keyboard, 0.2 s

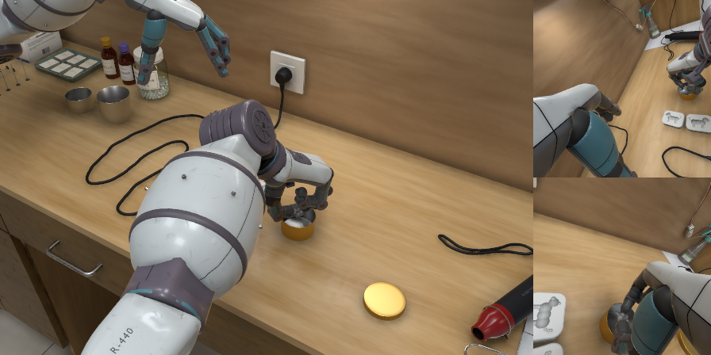R 56 653 661, -1 100 0, 93 0 38, 5, tips 24 39 134, 27 73 136, 9 55 81. L -153 468 843, 0 100 0, -97 0 -24, 119, tips 22 14 152, 30 -130 154, 6 -130 154. Camera 691, 0 65 76, 100 0 0

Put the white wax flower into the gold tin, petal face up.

R> thumb 0 -3 0 index 0 3 1 middle 0 0 2
